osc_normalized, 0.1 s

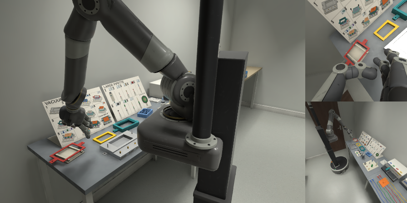R 618 37 1004, 53 -29 -79, -77 -55 -31, 9, tips 0 31 127, 30 90 178, 0 63 178, -30 90 178. Base. Camera -165 668 1467, 42 -84 -34, -89 -45 -1

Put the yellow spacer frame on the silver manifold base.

[0.060, -0.154, -0.061, 0.096, 0.046, -0.085, 0.89, 0.000, 0.000, 0.000, 0.000, 0.000, 0.000, 0.000, 0.000, 0.000, 0.000, 0.000, 0.000, 0.000, 0.000, 0.000]
